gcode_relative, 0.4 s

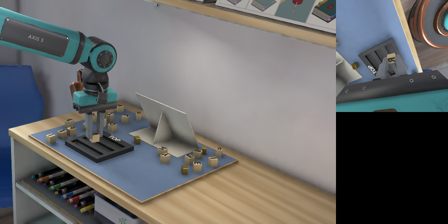R 543 -93 859, 0 1 -100, -97 26 0, 21. Camera -392 -1173 1490, 70 61 -36, 68 -73 7

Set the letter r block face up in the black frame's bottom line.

G91 G1 X-1.3 Y-10.9 Z-8.3 A0.2 B-0.3 C6.9 S0.0
